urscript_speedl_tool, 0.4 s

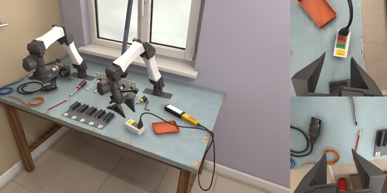R -564 737 1310, 0 100 3, 92 1 -39, 75. L -59 771 1059, 33 89 -32, -63 -5 -78, 75. Camera 853, 2 53 85, 100 -3 0

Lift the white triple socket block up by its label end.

speedl(in_tool([0.000, 0.000, 0.000, 0.00, 0.00, 0.00]), a=5) # right
rq_move(0) # right
speedl(in_tool([-0.003, 0.002, 0.013, 0.01, 0.00, 0.00]), a=5) # left
rq_move(0) # left
